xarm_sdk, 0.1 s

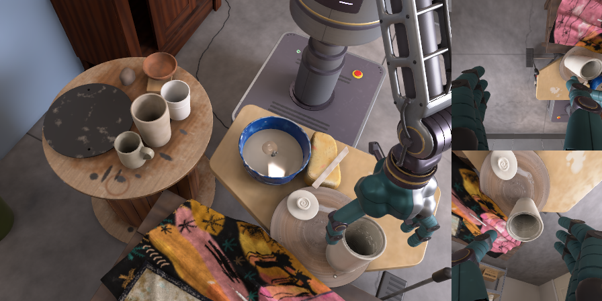R 726 330 774, 14 11 -98, -60 80 0, 155, tips 0 -93 232, 37 90 235, 0 90 235, -37 90 235. L 751 643 919, 0 0 -100, 0 -100 0, 202, tips 0 120 232, 37 -117 234, 0 -117 234, -37 -117 234. Camera 1130 149 1640, -43 -22 -87, -47 88 1
right.set_servo_cartesian([725.6, 329.8, 774.0, 179.8, 10.1, -143.3])
right.set_gripper_position(655)
right.move_thumb(0.0, -93.2, 232.5)
right.move_index(36.8, 90.5, 234.8)
right.move_middle(0.0, 90.5, 234.8)
right.move_ring(-36.8, 90.5, 234.8)
left.set_servo_cartesian([751.4, 643.1, 918.6, 179.9, 0.1, -0.1])
left.set_gripper_position(850)
left.move_thumb(0.0, 119.5, 231.8)
left.move_index(36.8, -116.9, 234.5)
left.move_middle(0.0, -116.9, 234.5)
left.move_ring(-36.8, -116.9, 234.5)

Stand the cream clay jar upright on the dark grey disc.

right.set_servo_cartesian([732.8, 326.3, 746.8, 179.8, 10.1, -143.3])
right.set_gripper_position(593)
right.move_thumb(0.0, -83.1, 232.4)
right.move_index(36.9, 82.0, 234.8)
right.move_middle(0.0, 82.0, 234.8)
right.move_ring(-36.9, 82.0, 234.8)
left.set_servo_cartesian([751.3, 643.1, 918.7, 180.0, 0.1, 0.0])
left.move_thumb(0.0, 119.6, 231.8)
